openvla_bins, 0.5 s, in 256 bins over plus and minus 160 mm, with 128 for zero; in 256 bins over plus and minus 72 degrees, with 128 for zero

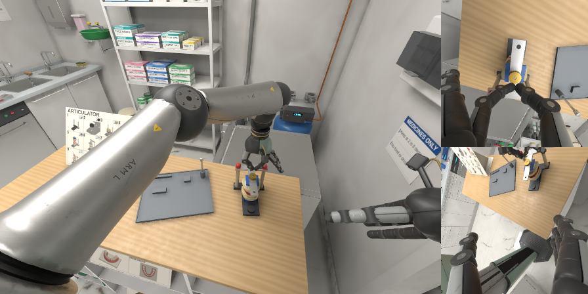R 260 140 364, -57 36 74, 82 26 51, 126, tips 0 -75 145, 23 74 147, 0 74 147, -23 74 147. L 129 75 715, 0 78 62, -100 0 0, 0, tips 0 10 145, 23 -93 137, 0 -6 147, -23 -93 136. Base. Camera 702, 0 -78 -62

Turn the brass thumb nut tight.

128 128 128 128 128 128 255 128 128 128 128 128 128 128 128 128 128 128 128 127 142 141 128 118 121 91 128 142 128 128 123 124 128 111 128 128 123 124 128 128 128
